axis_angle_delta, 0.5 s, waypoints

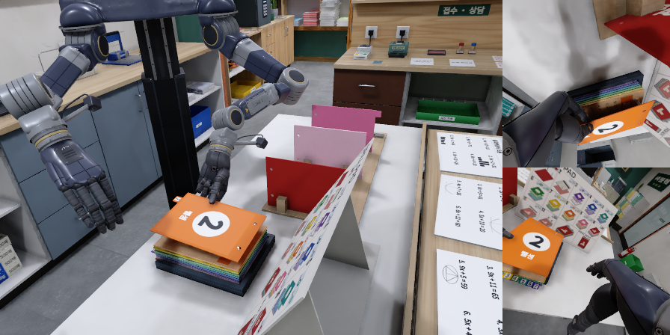R 710 -160 188, 0 0 -100, 81 58 0, 96, tips 15 -12 123, 21 106 124, 4 106 125, -13 107 122, -28 104 102. L 618 62 92, 92 -39 -7, 14 16 98, 0, tips 15 -42 124, 16 -53 125, 6 -45 62, -10 -43 56, -22 -42 50. Base. Camera 1318 5 562, -85 19 -48, 25 97 -6

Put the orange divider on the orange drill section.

right position: 0.0 0.0 0.0; thumb: 0.0 0.0 0.0
left position: 0.0 0.0 -1.5; rotation: -0.80 0.60 -0.01 2.4; thumb: 0.5 -2.1 -0.9; index: 0.4 2.0 -1.0; middle: 0.0 0.0 0.0; ring: 0.0 0.1 0.0; little: 0.0 0.0 0.0
base: 0.0 0.0 0.0
